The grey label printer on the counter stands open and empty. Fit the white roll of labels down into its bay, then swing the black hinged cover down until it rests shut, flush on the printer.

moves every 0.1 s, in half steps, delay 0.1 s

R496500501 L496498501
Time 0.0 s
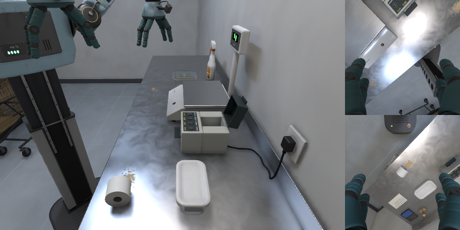C532 R439526365500600500572500569112t519434631i519566631m481566631r481434631e366485343 L484539449500600500428500431111t519566631i519434631m481434631r481566631e443479514

Le516522509
R496498501 Le537556518
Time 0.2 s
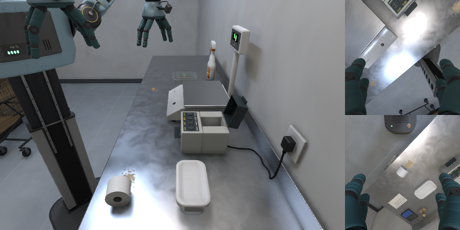C532 R439526365500600500572500569112t519434631i519566631m481566631r481434631e366485343 L484539449500600500428500431111t519566631i519434631m481434631r481566631e443479514

Le556590524
Le563606520
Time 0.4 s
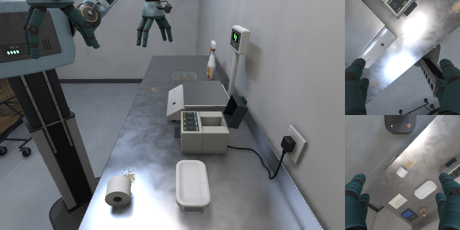C532 R438526365500600500572500569112t519434631i519566631m481566631r481434631e366485343 L484539449500600500428500431111t519566631i519434631m481434631r481566631e445483515

Le563608507
L497500500e558606499
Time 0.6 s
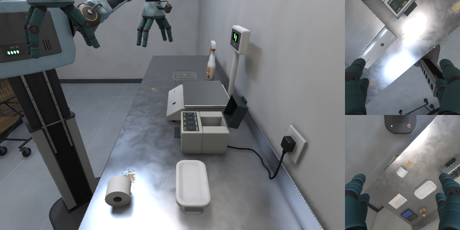C532 R439526365500600500572500569112t519434631i519566631m481566631r481434631e366485343 L484539449500600499428500431111t519566631i519434631m481434631r481566631e450492517

Le551594489
Le541582486
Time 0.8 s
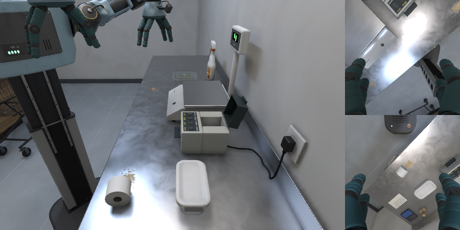C532 R439526365500600500572500569112t519434631i519566631m481566631r481434631e366485343 L484539449500600499428499431111t519566631i519434631m481434631r481566631e457505517

Le531562485
R496500501 Le522542487
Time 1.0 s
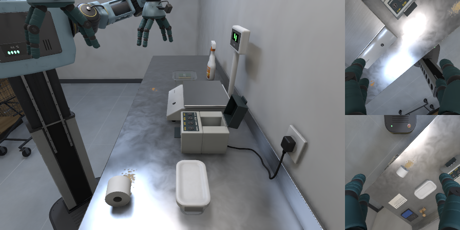C532 R439526365500600500572500569112t519434631i519566631m481566631r481434631e366485343 L484539449500600499428499431111t519566631i519434631m481434631r481566631e459508517

Le519532489
hold
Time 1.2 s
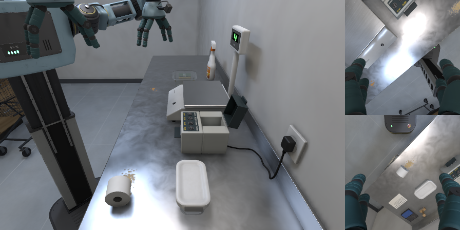C532 R439526365500600500572500569112t519434631i519566631m481566631r481434631e366485343 L484539449500600500428500431111t519566631i519434631m481434631r481566631e461512516

Le511518492
R493498497 L494502499t500495500i500505500m500505500r500495500
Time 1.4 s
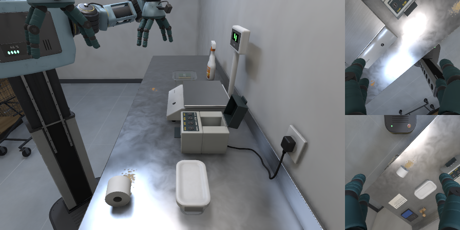C532 R439526365500600500572500569112t519434631i519566631m481566631r481434631e366485343 L484539449500600500428500431111t519566631i519434631m481434631r481566631e462515515

R485498489 L486514498500496500500t500491503i500514504m500514504r500486504e500510503
R471498476 L475532496499494498500t500496500i500504500m500504500r500496500e491504511
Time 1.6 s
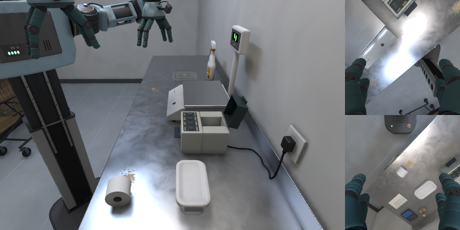C532 R438526365500600500572500569112t519434631i519566631m481566631r481434631e366485343 L484539449500600500428500431111t519564631i519436631m481436631r481564631e462516515

R450500457 L460556484499486498500t500490502i500517503m500517503r500483503
R434498441e441498454 L448576468498482497500t500478502i500534501m500534501r500466501
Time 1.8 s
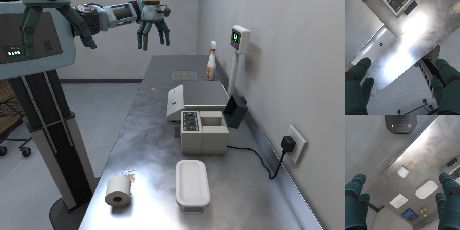C532 R436526363500600500572500569112t519434631i519566631m481566631r481434631e364485342 L482542448500600500430500429101t519560632i519442633m481442633r481558633e461516516

R423500432e428500450 L442588448498476497500t500497501i500506501m500506501r500494501
R423500429 L443588430498474497500t500509498i500487497m500487497r500513497
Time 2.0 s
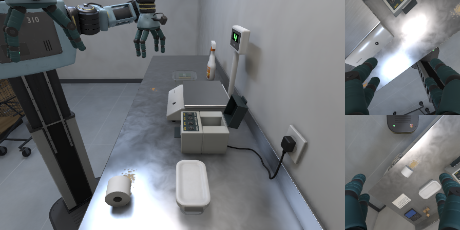C532 R431526357500600500572500569112t519434631i519566631m481566631r481434631e359485338 L478550445501600500434500425072t519547634i519459635m481459635r481541635e460516517

R432500438 L450584415496474498500r500523496
R446500447 L456578406496474498500t500509497
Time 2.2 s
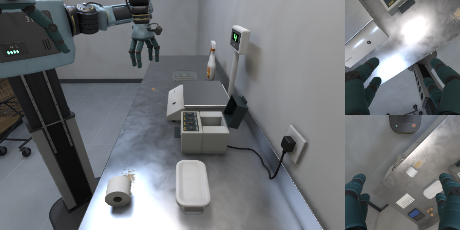C532 R424526351501600500572499569112t519434631i519566631m481566631r481434631e352485333 L473557439502600499440501420089t519556633i519450634m481450634r481550634e462516515

R459500463 L460572398496474498500e564546406
R470498475 L464568393496472498500e560548390
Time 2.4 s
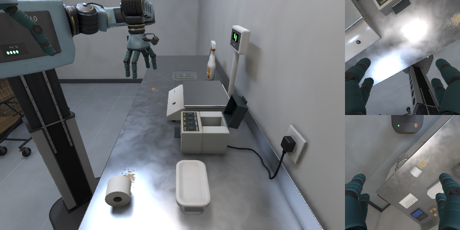C532 R419526347500600500572499569112t519434631i519566631m481566631r481434631e347487331 L470564431503600499447501415103t519561631i519441632m481441632r481559632e467520509

R481498487 L466562389498472497500e553544384
L470558387497472495500e540552376
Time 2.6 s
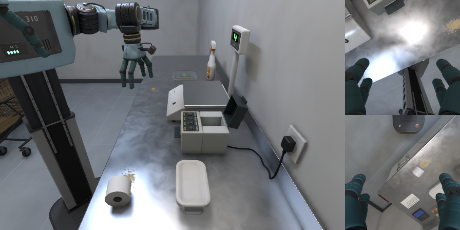C532 R417526345500600500572500569112t519434631i519566631m481566631r481434631e344487329 L467570421503600499454500411105t519561631i519440632m481440632r481561631e473524500

L473554385497474495500e529548374
L475554384497474495500
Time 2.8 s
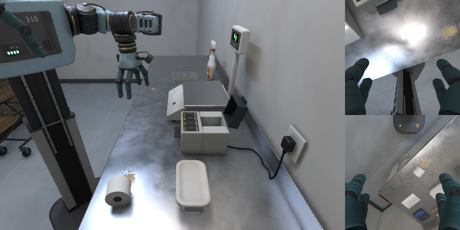C532 R417526344500600500572500569112t519434631i519566631m481566631r481434631e343487329 L465575411505600499462501408105t519561631i519439632m481439632r481561631e477528489

R497500502 L478552381497472495500
L479552380497472495500
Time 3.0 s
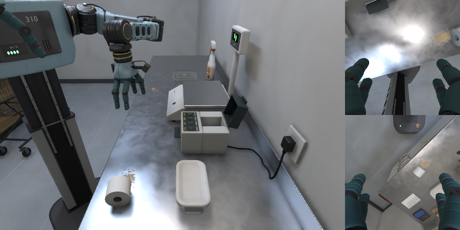C532 R417526344500600500572500569112t519434631i519566631m481566631r481434631e343487329 L462581399506600499471501404105t519561631i519439632m481439632r481561631e479534473

L481550379497472495500
L481550379497474495500
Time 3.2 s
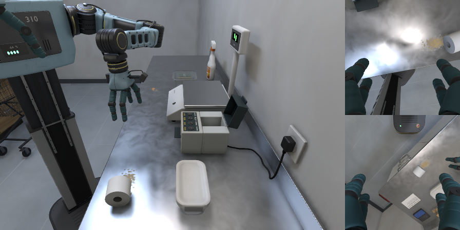C532 R417526344500600500572500569112t519434631i519566631m481566631r481434631e343487329 L461585391507600499477501403105t519561631i519439632m481439632r481561631e479536467

L482548381497474495500
L484548379497474495500
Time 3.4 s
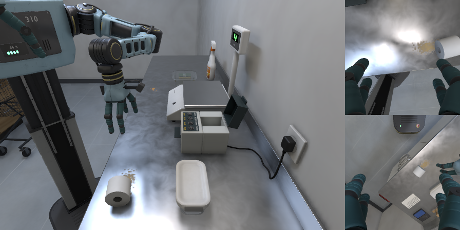C532 R417526344500600500572500569112t519434631i519566631m481566631r481434631e343487329 L460589380508600500485501401105t519561631i519439632m481439632r481561631e477539456

L487550380497472495500
L488552382497472495500
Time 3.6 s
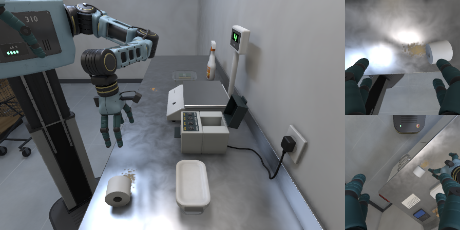C532 R417526344500600500572500569112t519434631i519566631m481566631r481434631e343487329 L459594370509600500493501400105t519561631i519439632m481439632r481561631e473541446

L490556388498474497500
L491556394498476497500
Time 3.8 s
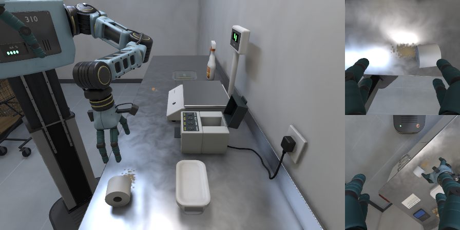C532 R417526344500600500572500569112t519434631i519566631m481566631r481434631e343487329 L458599359510599501502501400105t519561631i519439632m481439632r481561631e468542436

L492556413498482497500
L495552433498486497500
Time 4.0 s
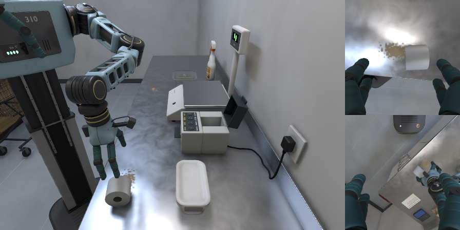C532 R417526344500600500572500569112t519434631i519566631m481566631r481434631e343487329 L457604350511599503509502400105t519561631i519439632m481439632r481561631e462543427

L496544459
L500536478
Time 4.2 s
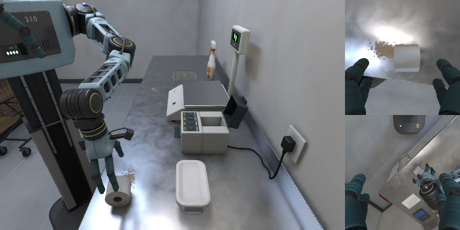C532 R416526344500600500572500569112t519434631i519566631m481566631r481434631e343487329 L457608344511599503512502401105t519561631i519439632m481439632r481561631e455544420

L500522493
hold
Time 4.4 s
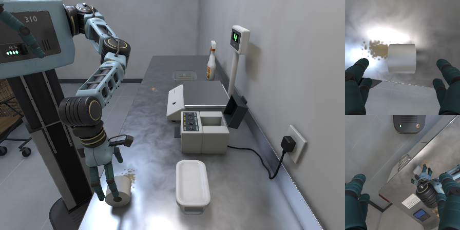C532 R416526344500600500572500569112t519434631i519566631m481566631r481434631e343487329 L457611342512599503513501401105t519561631i519439632m481439632r481561631e451544417

hold
hold
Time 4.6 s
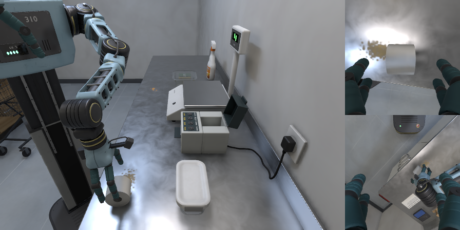C532 R417526344500600500572500569112t519434631i519566631m481566631r481434631e343487329 L457612342512599502513501401105t519561631i519439632m481439632r481561631e450544417

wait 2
R498498504 L498498504
hold
L499498506
R498498504 L499498506
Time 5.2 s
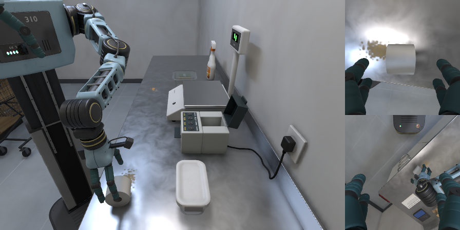C532 R416526344500600500572500569112t519434631i519566631m481566631r481434631e343487329 L457612342512599502513500401105t519561631i519439632m481439632r481561631e451545417

hold
hold
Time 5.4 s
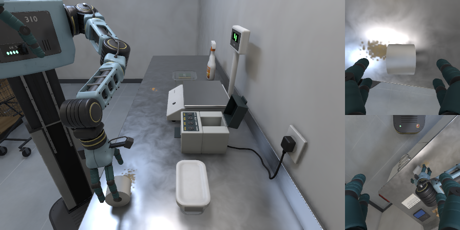C532 R416526344500600500572500569112t519434631i519566631m481566631r481434631e343487329 L457612342512599502513500401105t519561631i519439632m481439632r481561631e451545417

L501512504t500494500i500505500m500505500r500494500
L502526506499500498500t500488500i500511500m500511500r500488500
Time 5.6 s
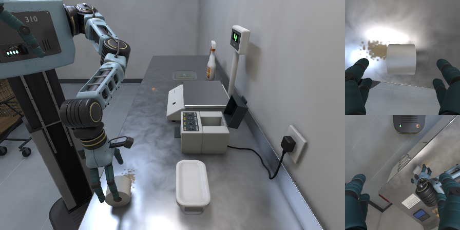C532 R416526344500600500572500569112t519434631i519566631m481566631r481434631e343487329 L457612342512599502513500401105t519561631i519439632m481439632r481561631e451545417

L503538505t500488500
L503538505t500488500i500510500m500510500r500489500
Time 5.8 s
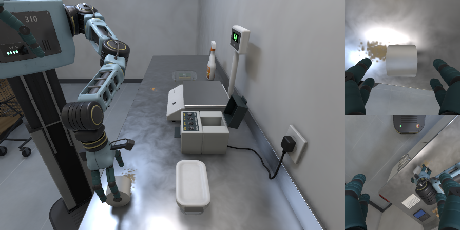C532 R416526344500600500572500569112t519434631i519566631m481566631r481434631e343487329 L457615343512599502513500401091t519553631i519446632m481446632r481554631e450545417

L503530505t500488500i500510499m500510499r500489500
L501520504t500488500i500510500m500510500r500489500
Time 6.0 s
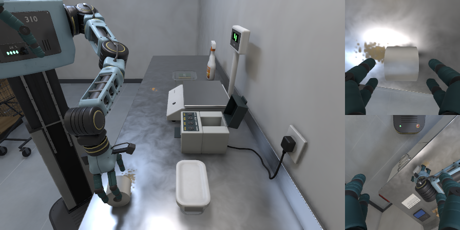C532 R416526344500600500572500569112t519434631i519566631m481566631r481434631e343487329 L457618343512599502513500401079t519547631i519451632m481451632r481548631e449546417

Lt500488500i500511500m500511500r500489500
L500502503t500495500i500512500m500512500r500490500
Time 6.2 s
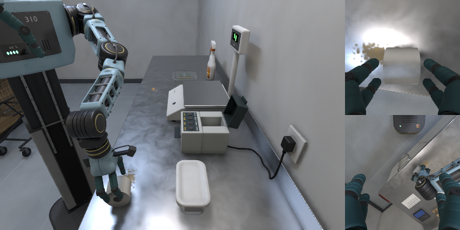C532 R416526344500600500572500569112t519434631i519566631m481566631r481434631e343487329 L457620343512599502513500401066t519539631i519457631m481457631r481542631e448547417

Lt500496500i500504500m500504500r500495500
Lt500498500i500505500m500505500r500495500
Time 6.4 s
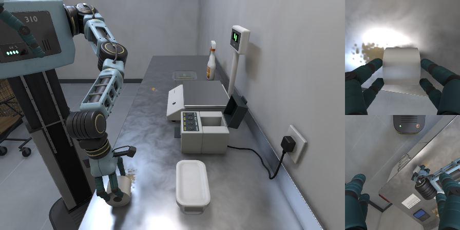C532 R416526344500600500572500569112t519434631i519566631m481566631r481434631e343487329 L458620343512599502513500401056t519535631i519463631m481463631r481536631e448547417

Lt500494499i500508499m500508499r500492499
Lt500483496i500526494m500525494r500475494
Lt500473492i500540486m500539486r500462486
L500494503t500477494i500535489m500535489r500466489
L502478506t500482496i500529492m500529492r500473492
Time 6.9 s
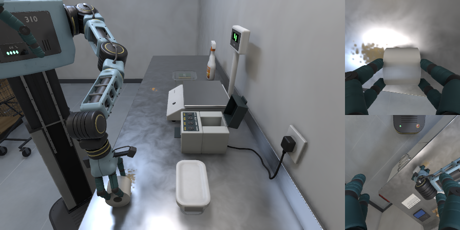C532 R416526344500600500572500569112t519434631i519566631m481566631r481434631e343487329 L458621343512599502513500401051t519533630i519465631m481465631r481533631e448547417

L507456510t500486498i500524495m500523495r500478495
L522430524498502501500t500488498i500520496m500519496r500482496
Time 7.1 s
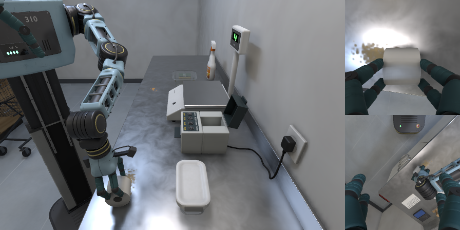C532 R416526344500600500572500569112t519434631i519566631m481566631r481434631e343487329 L458620343512599502513500401051t519533630i519465631m481465631r481533631e449547417

L539414538500504500500t500490499i500517497m500517497r500485497
L561408555500504500500i500516497m500515497r500486497
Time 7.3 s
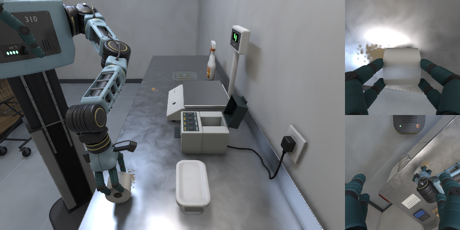C532 R416526344500600500572500569112t519434631i519566631m481566631r481434631e343487329 L459615344513599501513500401052t519533631i519465631m481465631r481533631e452546419

L576414566501506502500t500490499m500515498r500486498
L588426577501506502500
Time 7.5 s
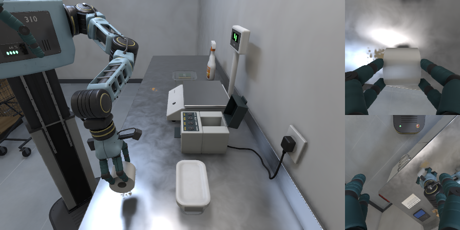C532 R416526344500600500572500569112t519434631i519566631m481566631r481434631e343487329 L463607348513599501511499401052t519534631i519465631m481465631r481534631e459543424

L593438581501506502500t500489498m500516497r500484497
L596448584501506502500
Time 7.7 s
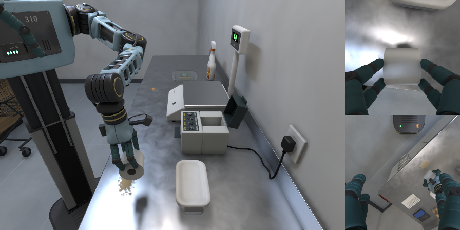C532 R416526344500600500572500569112t519434631i519566631m481566631r481434631e343487329 L471600354512599500509499400052t519534631i519465631m481465631r481534631e465540430

L598456585501506502500
L599462585501506502500
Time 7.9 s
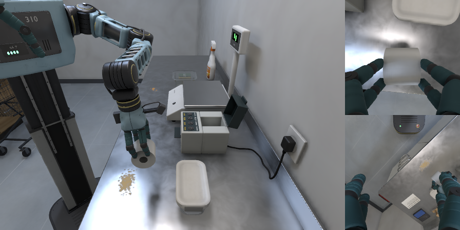C532 R416526344500600500572500569112t519434631i519566631m481566631r481434631e343487329 L479595361512599500508499400052t519533631i519465631m481465631r481534631e470538438

L600466586500506500500
L600472586500506500500
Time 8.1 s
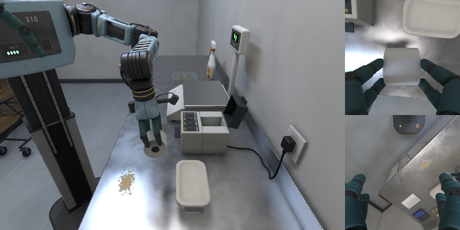C532 R416526344500600500572500569112t519434631i519566631m481566631r481434631e343487329 L488592368511599500506499400052t519533631i519465631m481465631r481534631e474537445

L600476586500506500500
L600480586
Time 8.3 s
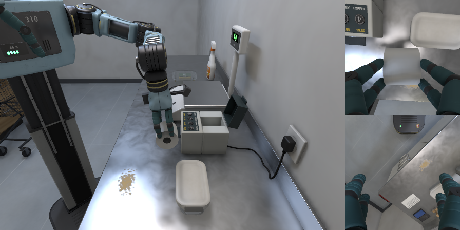C532 R417526344500600500572500569112t519434631i519566631m481566631r481434631e343487329 L497590375511599499504499400052t519533631i519465631m481465631r481534631e477535451

L600484586501504502500
L602488587503504500500
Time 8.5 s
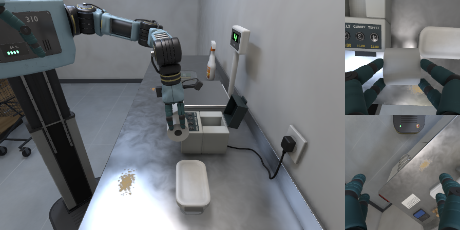C532 R417526344500600500572500569112t519434631i519566631m481566631r481434631e343487329 L506588383511599499502499400052t519533631i519465631m481465631r481534631e478534457

L601492585502506499500
L599496585
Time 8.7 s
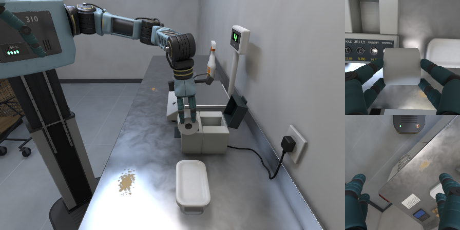C532 R417526344500600500572500569112t519434631i519566631m481566631r481434631e343487329 L515587390510600499501499400052t519533631i519465631m481465631r481534631e479533461

L593500581499504498500
L582504572500504500500
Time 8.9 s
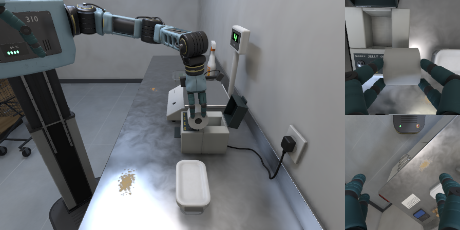C532 R417526344500600500572500569112t519434631i519566631m481566631r481434631e343487329 L524587398510599500499500400052t519533631i519465631m481465631r481534631e479532464

L569506559
L548508544
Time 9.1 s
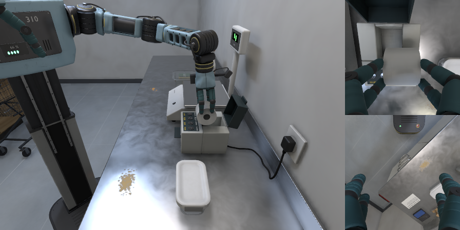C532 R417526344500600500572500569112t519434631i519566631m481566631r481434631e343487329 L532588404510600499498499400052t519533631i519465631m481465631r481534631e479531466

L531506530
L513502515
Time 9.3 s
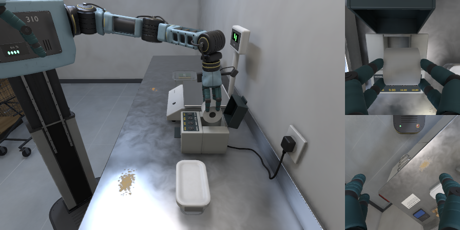C532 R417526344500600500572500569112t519434631i519566631m481566631r481434631e343487329 L538589409509600499497499400052t519533631i519465631m481465631r481534631e479531465

hold
hold
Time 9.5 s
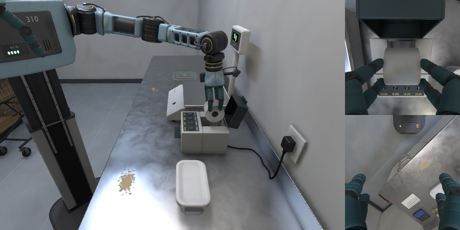C532 R417526344500600500572500569112t519434631i519566631m481566631r481434631e343487329 L540589411509600499497499400052t519533631i519465631m481465631r481534631e479531465

hold
L496498501
hold
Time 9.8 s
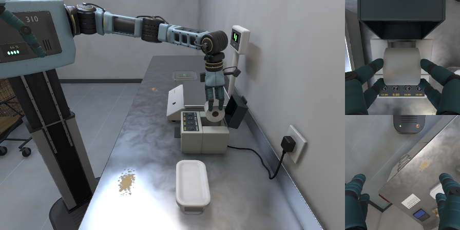C532 R417526344500600500572500569112t519434631i519566631m481566631r481434631e343487329 L540589411510600499497500400052t519533631i519465631m481465631r481534631e479531465

L494498499
L493496497
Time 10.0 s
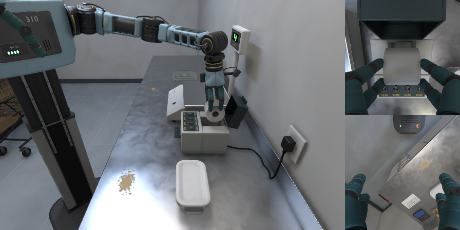C532 R417526344500600500572500569112t519434631i519566631m481566631r481434631e343487329 L540589411510599499497500400052t519533631i519465631m481465631r481534631e479531465

hold
hold
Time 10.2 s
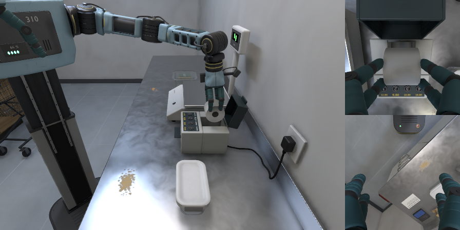C532 R417526344500600500572500569112t519434631i519566631m481566631r481434631e343487329 L540589411510600499497500400052t519533631i519465631m481465631r481534631e479531465

hold
L494506502
L493518505
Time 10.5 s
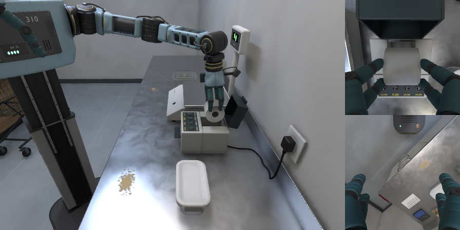C532 R417526344500600500572500569112t519434631i519566631m481566631r481434631e343487329 L540589411510599499497500400052t519533631i519465631m481465631r481534631e479531465

L493532505
L494538502
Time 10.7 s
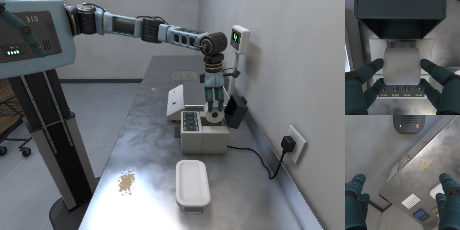C532 R417526344500600500572500569112t519434631i519566631m481566631r481434631e343487329 L540591411510599499497500400052t519533631i519465631m481465631r481534631e479532465

L496542501500500497500
L496542501
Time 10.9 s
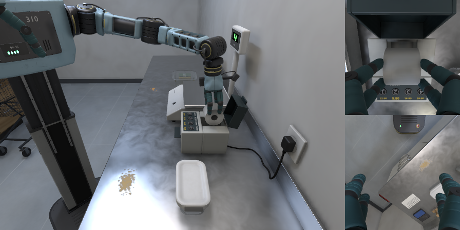C532 R417526344500600500572500569112t519434631i519566631m481566631r481434631e343487329 L540594411510600499497500400052t519533631i519465631m481465631r481534631e479533465

L496538501
L496534501
